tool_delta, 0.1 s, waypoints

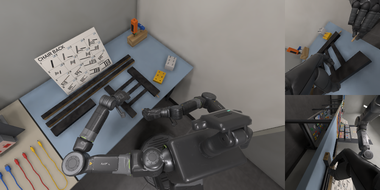R 73 875 290, -53 61 58, -79 -11 -61, 0, tips 15 38 124, 16 57 125, 7 44 68, -10 41 61, -21 40 55. L -77 868 355, -12 98 12, -71 0 -71, 61, tips 15 -9 125, 24 -85 125, 6 -85 125, -10 -40 66, -22 -39 60. Base. Camera 930, 6 90 43, 100 -7 0

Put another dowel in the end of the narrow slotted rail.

R503521497498491496500t500504499i500496499m500500501r500499500l501499500 L500500500500499499501t500499500i500500500m500500500r500500501l500500500 B500500500
